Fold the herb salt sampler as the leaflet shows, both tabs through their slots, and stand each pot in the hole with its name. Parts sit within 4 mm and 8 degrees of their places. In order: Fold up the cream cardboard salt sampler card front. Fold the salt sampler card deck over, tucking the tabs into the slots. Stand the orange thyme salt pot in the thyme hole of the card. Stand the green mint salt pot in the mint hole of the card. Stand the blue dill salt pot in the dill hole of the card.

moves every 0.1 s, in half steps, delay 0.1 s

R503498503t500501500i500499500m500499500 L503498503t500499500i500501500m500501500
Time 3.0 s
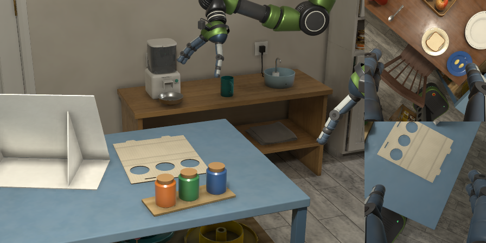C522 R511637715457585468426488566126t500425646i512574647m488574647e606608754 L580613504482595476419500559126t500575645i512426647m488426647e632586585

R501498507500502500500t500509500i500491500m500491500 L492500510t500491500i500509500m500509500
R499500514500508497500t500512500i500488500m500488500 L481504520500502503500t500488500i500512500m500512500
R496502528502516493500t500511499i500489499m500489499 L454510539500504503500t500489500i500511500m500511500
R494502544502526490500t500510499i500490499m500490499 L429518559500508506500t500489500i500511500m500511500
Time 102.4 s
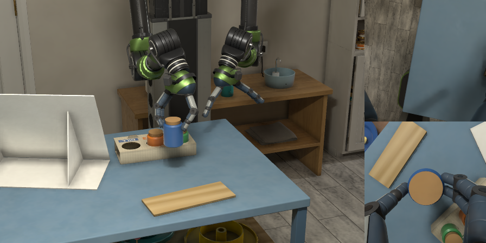C522 R487659651482590461409501542048t500468645i512532646m488533647e463649757 L539676716520594472409507458126t500602627i512397629m488398629e559655818

R395504596
R395504596
R397502594
R402502589
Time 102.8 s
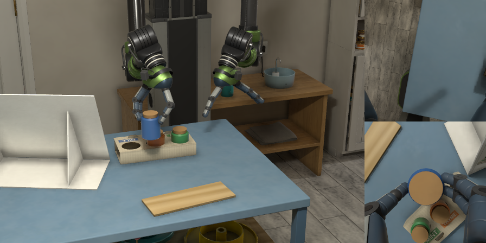C522 R473660664482590461409501542048t500468645i512532646m488533647e459652768 L539676716520594472409507458126t500602627i512397629m488398629e559655818

R422502574
R442502555
R466500534
hold
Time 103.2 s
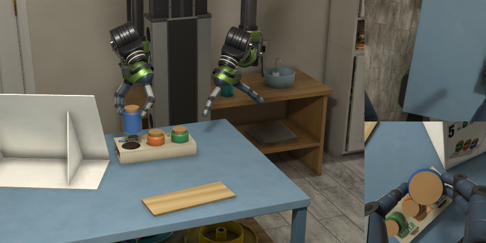C522 R459660676482590461409501542048t500468645i512532646m488533647e456655779 L539676716520594472409507458126t500602627i512397629m488398629e559655818

hold
hold
hold
R503512506
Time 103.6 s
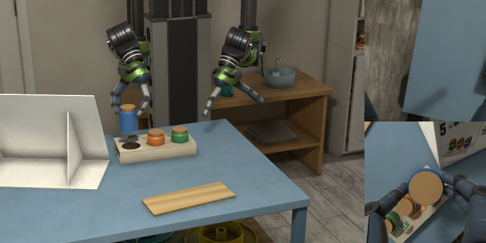C522 R457661678482591462409500542048t500468645i512532646m488533647e456655781 L539676716520594472409507458126t500602627i512397629m488398629e559655818

R504526507500498500500
R505548509
R502560509
R502560509
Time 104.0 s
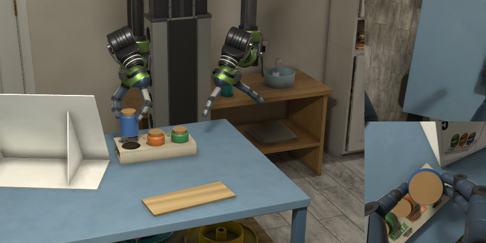C522 R457667679482591462409500542048t500468645i512532646m488533647e456655785 L539676716520594472409507458126t500602627i512397629m488398629e559655818

R503554506
R501546504
R500542503
R499544501
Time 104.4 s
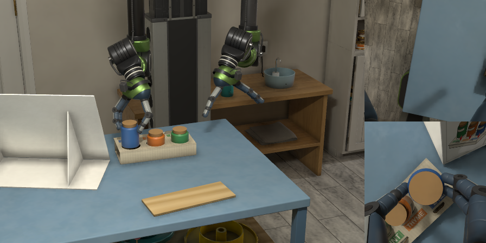C522 R458675679482591462409500542048t500468645i512532646m488533647e456655788 L539676716520594472409507458126t500602627i512397629m488398629e559655818

R500550503500498500500
R499542501
R500530503
R500516503
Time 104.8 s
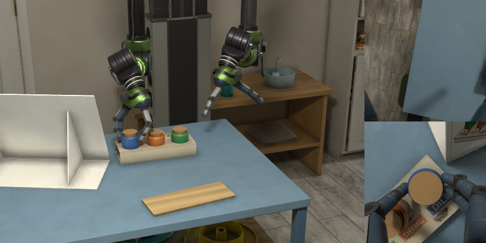C522 R458682679483591461409500541048t500467645i512532646m488533647e456655790 L539676716520594472409507458126t500602627i512397629m488398629e559655818

hold
R500502503
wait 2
Rt500510498i500492498m500491498
Rt500499500i500499500m500499500
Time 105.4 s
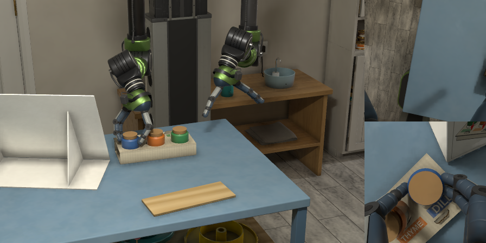C522 R458683679483590461409500541048t500467645i512532646m488533647e456655791 L539676716520594472409507458126t500602627i512397629m488398629e559655818

Rt500499500i500501500m500501500
Rt500498500i500503500m500503500
Rt500497500i500504500m500504500
Rt500493500i500508500m500508500
Rt500487500i500512500m500511500
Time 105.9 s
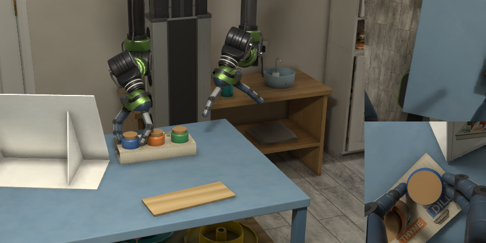C522 R458684679483591461409500541056t500463645i512535646m488536647e456655791 L539676716520594472409507458126t500602627i512397629m488398629e559655818

Rt500490500
Rt500495500
hold
hold
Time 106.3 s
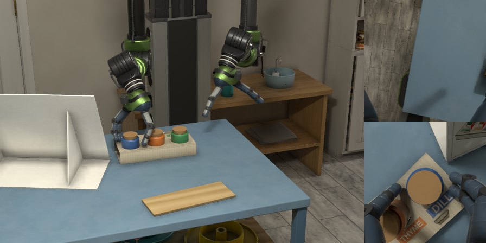C522 R457684679483591461409500541076t500453645i512546646m488546647e456655791 L539676716520594472409507458126t500602627i512397629m488398629e559655818

hold
R499490501
R500476503
R500454503
R501432501
R498410510
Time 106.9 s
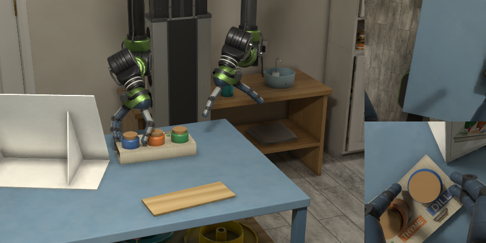C522 R457681679483591461409500541076t500453645i512546646m488546647e456655791 L539676716520594472409507458126t500602627i512397629m488398629e559655818

R493398525
R485398552
R477408578
R475426588
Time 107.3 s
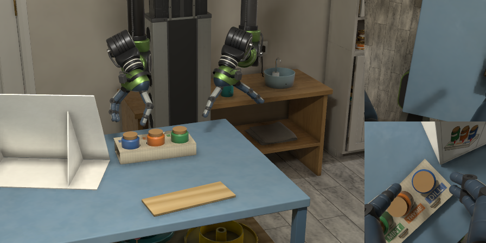C522 R457666682483590461409500541076t500453645i512546646m488546647e456655788 L539676716520594472409507458126t500602627i512397629m488398629e559655818

R478446580
R485466557
hold
hold
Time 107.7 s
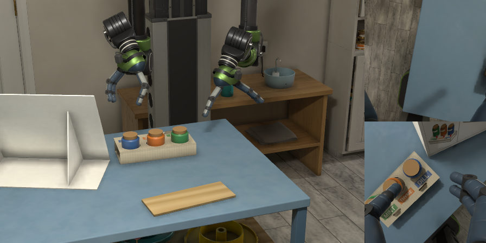C522 R453655695483590461409500541076t500453645i512546646m488546647e457655794 L539676716520594472409507458126t500602627i512397629m488398629e559655818

hold
hold
hold
hold
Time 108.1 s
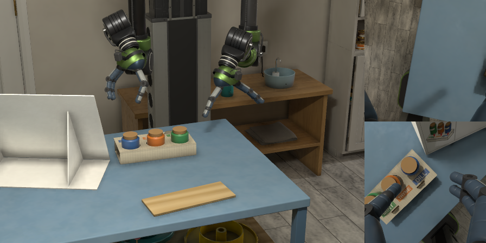C522 R453655696483591461409500541076t500453645i512546646m488546647e457655794 L539676716520594472409507458126t500602627i512397629m488398629e559655818

R500498503
hold
hold
hold
